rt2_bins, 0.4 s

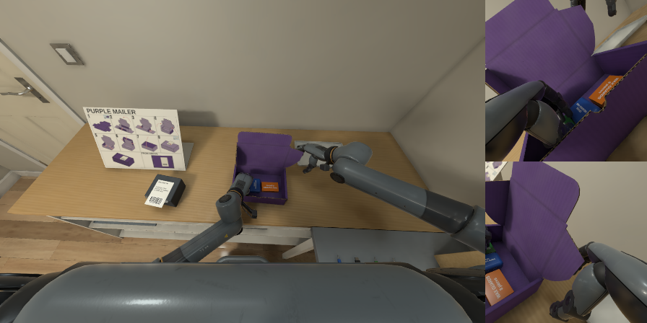R 517 -249 139, 3 22 -97, 93 35 11, 62, tips 17 7 123, 27 86 125, 6 86 125, -16 86 121. L 455 -21 40, 34 -11 -94, -88 31 -35, 9, tips 18 -38 121, 25 -63 125, 6 -63 124, -14 -63 121. Base. Head 0 55. Camera 120 1 710, 58 0 -82, 0 -100 0

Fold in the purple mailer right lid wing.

0 121 127 128 128 129 120 89 128 128 128 128 128 128 128 128 128 128 128 128 128 128 128 128 128 128 152 128 133 128 128 128 128 128 128 128 128 128 128 128 128 128 128 128
